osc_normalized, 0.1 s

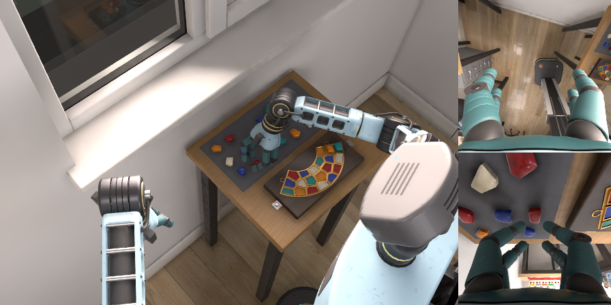R 467 -234 45, 8 40 -91, -98 21 0, 25, tips 19 -20 131, 19 21 131, -19 20 131, -19 -20 131. L 456 220 390, 0 0 -100, 0 -100 0, 112, tips 19 66 131, 19 -66 131, -19 -66 131, -19 66 131. Base. Camera 131 406 1366, 27 -41 -87, -81 -58 2

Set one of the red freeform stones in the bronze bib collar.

[0.000, 0.000, 0.000, 0.000, 0.000, 0.000, 0.55, 0.000, 0.000, 0.000, 0.000, 0.000, 0.000, 0.000, 0.000, 0.000, 0.000, 0.000, 0.000, 0.000, 0.000, 0.000, 0.000, 0.000, 0.000, -1.00, 0.000, 0.000, 0.000, 0.000, 0.000, 0.000, 0.000, 0.000, 0.000, 0.000, 0.000, 0.000, 0.000, 0.000, 0.000]
